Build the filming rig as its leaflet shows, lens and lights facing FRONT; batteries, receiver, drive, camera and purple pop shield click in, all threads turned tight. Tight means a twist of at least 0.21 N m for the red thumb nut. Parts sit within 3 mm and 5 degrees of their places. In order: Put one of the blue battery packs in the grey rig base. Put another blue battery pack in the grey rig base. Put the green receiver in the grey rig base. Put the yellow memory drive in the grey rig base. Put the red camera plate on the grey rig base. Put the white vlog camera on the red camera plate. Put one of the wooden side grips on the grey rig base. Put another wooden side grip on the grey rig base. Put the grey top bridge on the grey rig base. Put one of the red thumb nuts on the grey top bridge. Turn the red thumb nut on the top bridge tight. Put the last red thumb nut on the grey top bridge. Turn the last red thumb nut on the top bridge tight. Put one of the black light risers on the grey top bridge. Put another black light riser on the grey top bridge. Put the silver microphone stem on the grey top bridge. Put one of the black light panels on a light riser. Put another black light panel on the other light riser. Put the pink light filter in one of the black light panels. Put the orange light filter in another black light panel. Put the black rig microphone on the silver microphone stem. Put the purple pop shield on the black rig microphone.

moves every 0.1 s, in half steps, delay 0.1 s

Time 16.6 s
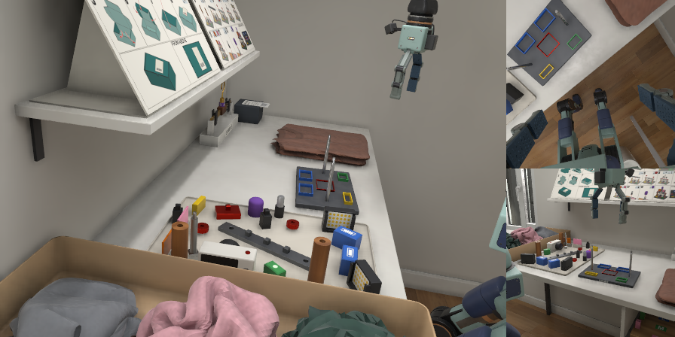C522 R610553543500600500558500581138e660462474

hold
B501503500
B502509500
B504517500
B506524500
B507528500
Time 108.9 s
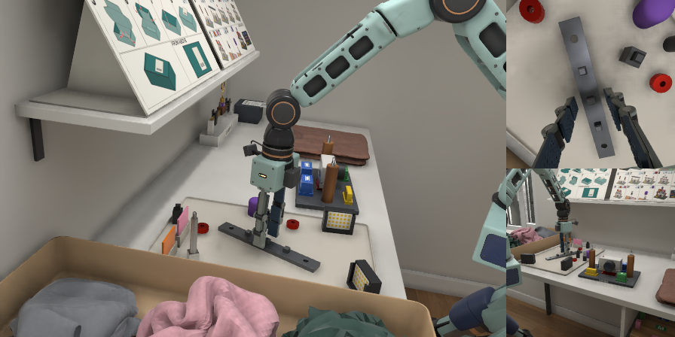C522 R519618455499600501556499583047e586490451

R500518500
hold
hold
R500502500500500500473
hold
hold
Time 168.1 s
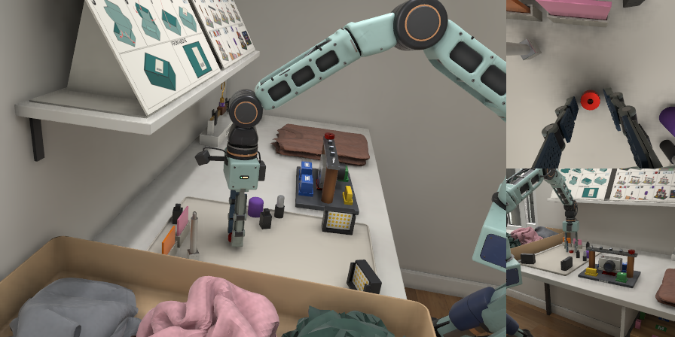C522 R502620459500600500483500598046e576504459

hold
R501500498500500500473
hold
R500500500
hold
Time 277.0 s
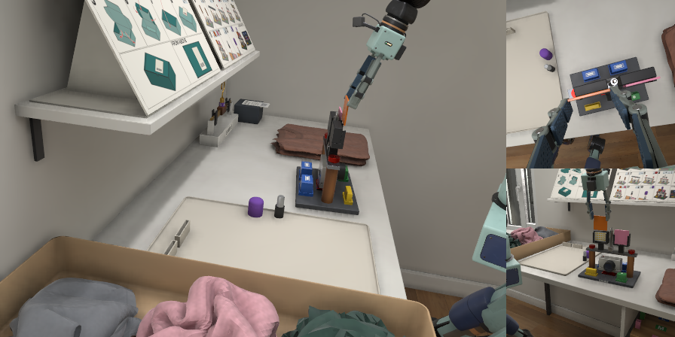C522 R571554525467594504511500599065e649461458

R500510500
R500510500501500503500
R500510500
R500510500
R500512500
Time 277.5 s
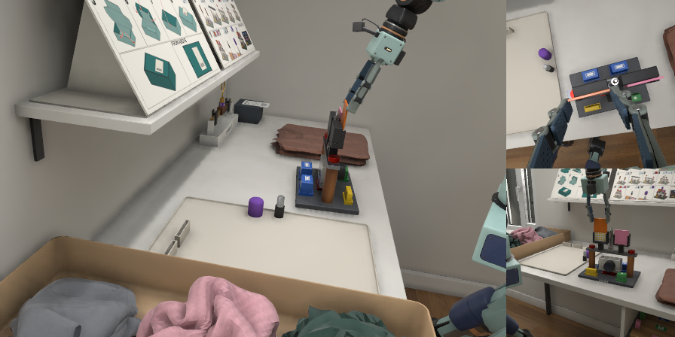C522 R571556525465594505511499599065e649461459

R500510500
R500510500
R500510500
R500510500
R500510500
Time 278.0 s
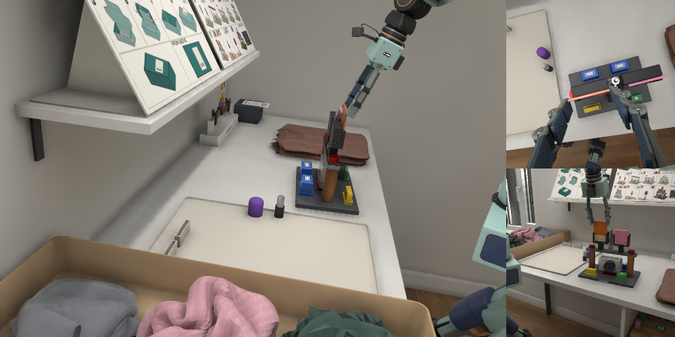C522 R571560525465594505511499599065e649461461

R500510500
R500510500
R500510500
R500510500
R500510500
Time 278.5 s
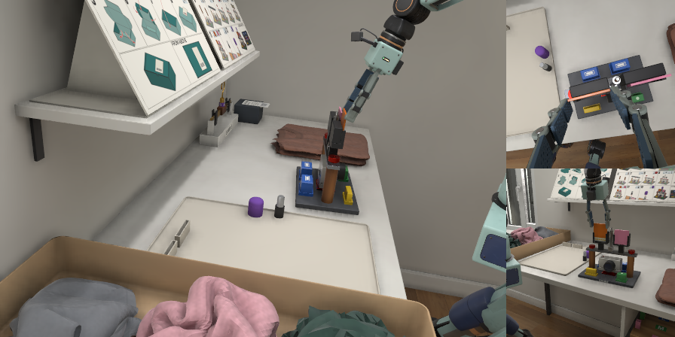C522 R571562525466594504511499599065e650461462

R500510500
R500510500
R500512500
R500512500
R502510501
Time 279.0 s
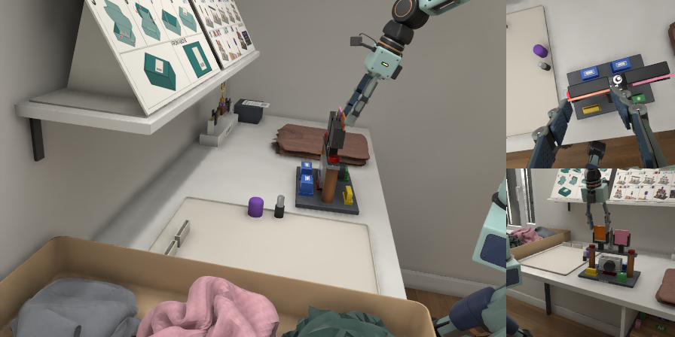C522 R571565525465594504511499599065e650462464

R502510501
R500508500
hold
hold
R500500500500500500510
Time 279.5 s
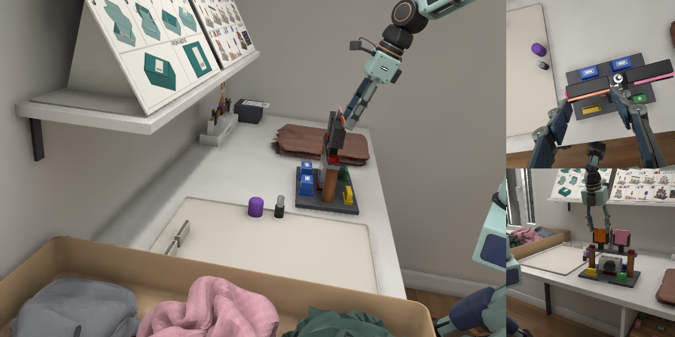C522 R571567525465594504511499599065e650462466

R500500500500500500507
hold
hold
R500488500
R500468500
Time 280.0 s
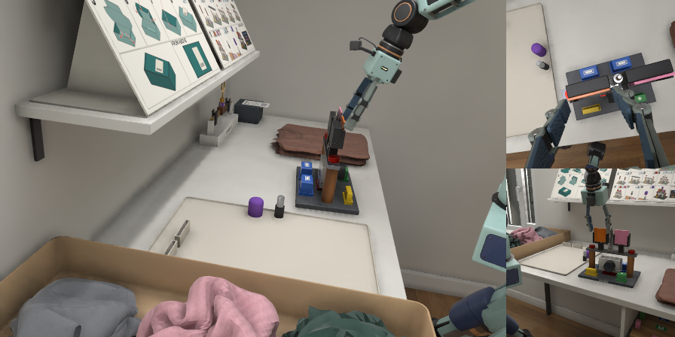C522 R571568525465594505511499599072e650462466

R490460498500502496500
R475464493498504490500
R455482489496508485500
R432504481496512479500
R422526469496518479500
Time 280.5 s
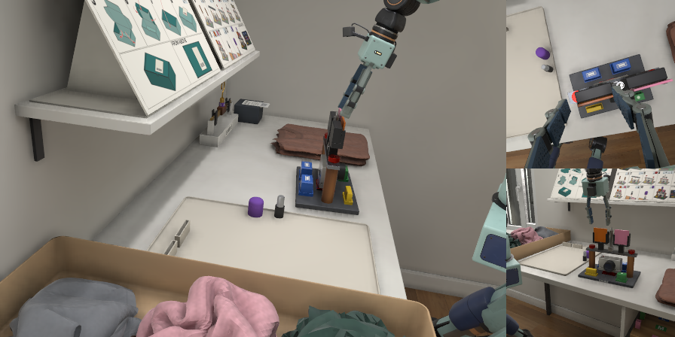C522 R566559523472596504515500599072e648462467

R426546460496526481500
R437558454496530485500
R442566452497532492500e438530536
R449570451498534495500e440528526
R453572448496534494500
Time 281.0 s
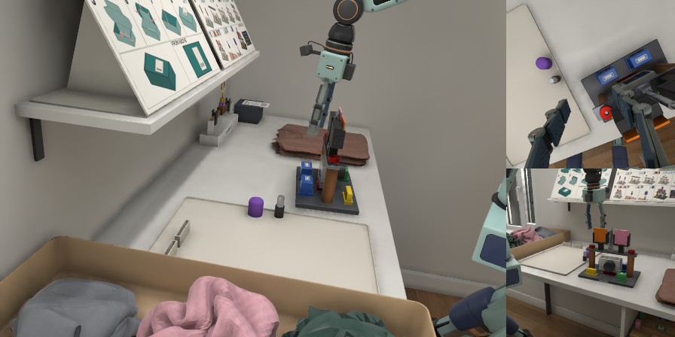C522 R547572513490599505538499593072e632470484

R455572449496534494500
R455574449496536494500
R457570450495534496500
R457568450495534496500
R463560460495528498500
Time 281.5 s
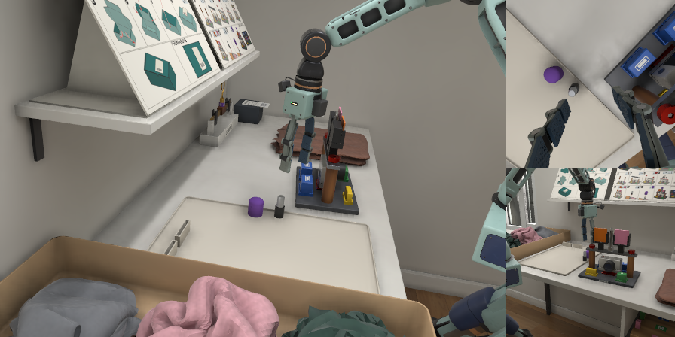C522 R534592499498600504566499575072e612480487

R475548473496518498500
R488530488498510499500
R495512496
hold
R502500501
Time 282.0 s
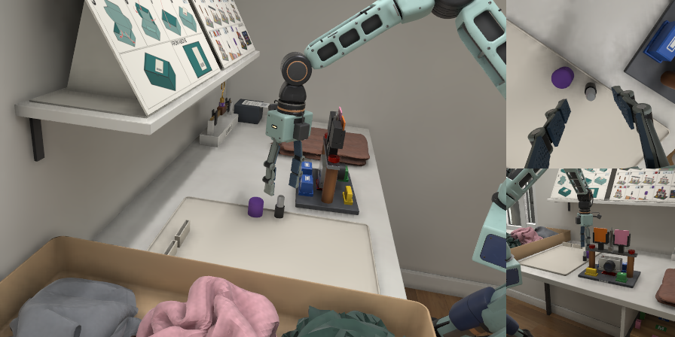C522 R528603492501600501577499564072e602487487

hold
R501504498499500502467
R502510496
R502520496
R501532498
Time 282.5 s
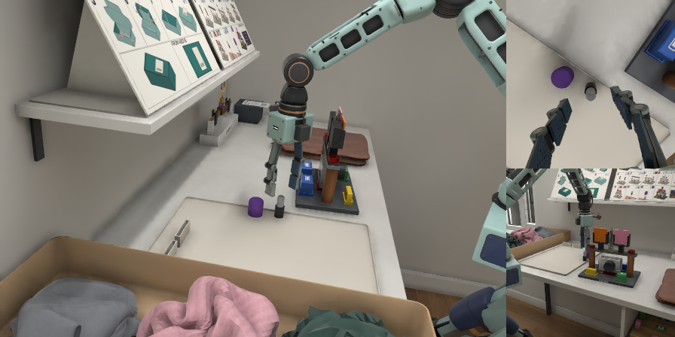C522 R529604492500600501577500564063e602487487

R500540500e489520515
R500542500e486522516
R499540502e485518509
R500536500
R500526500
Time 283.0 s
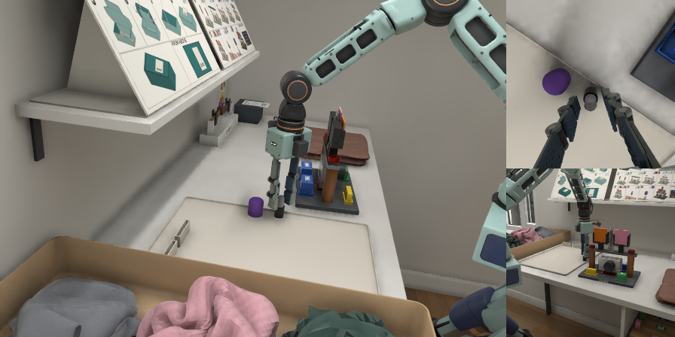C522 R529615492500600501577500564039e599492490

R500512500
hold
hold
R500500500500500500473
hold
hold
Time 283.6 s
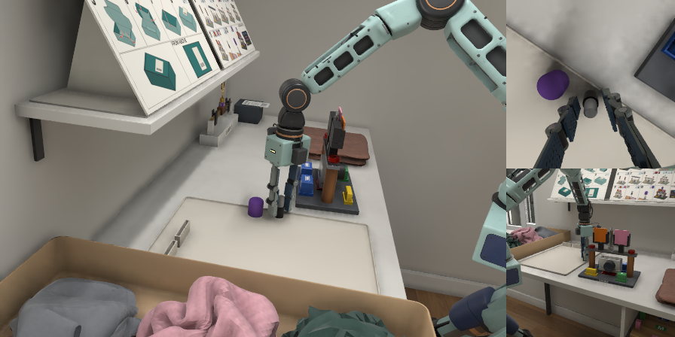C522 R529618492500600501577500564039e597493490

hold
hold
hold
hold
hold
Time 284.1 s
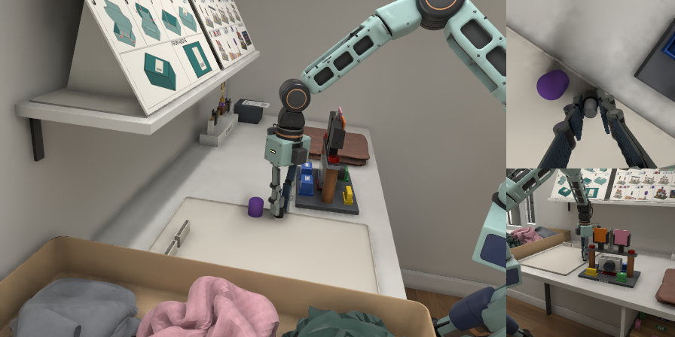C522 R529618492500600501577500564023e597493490

R501486503
R504464506500502500500
R513442519500510500500
R525426537500520500500
R532418551498526499500
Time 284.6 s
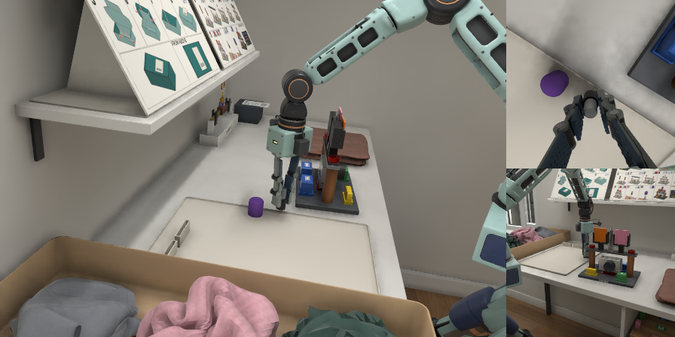C522 R530611494500600501579500561023e601489489

R534416557498528499500
R533418559501530498500
R536416558501530498500
R536418558501530498500
R538418558500530500500e542478495
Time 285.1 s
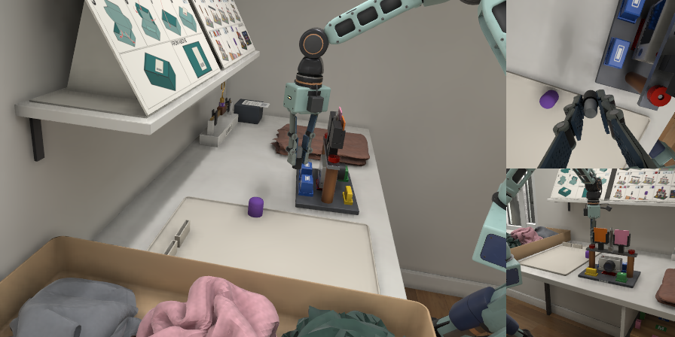C522 R539588509500600501592500538023e615478487

R540420557500528500500
R542422558501528498500
R546424558501530498500
R553430559499530497500
R558440557500526500500
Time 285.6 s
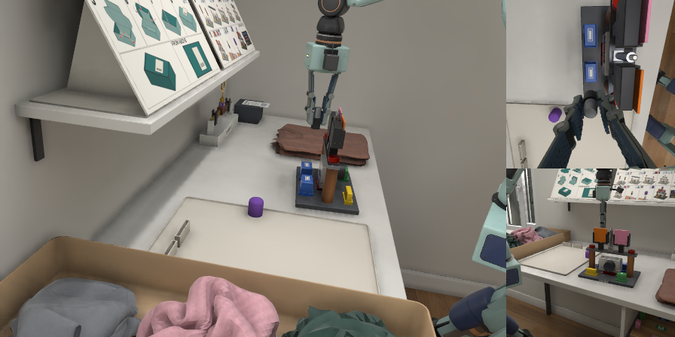C522 R551566525500600501599500510023e626472484

R559452555500526500500
R550474544501520498500
R533498530501512498500
R518510514501506498500
R508508506
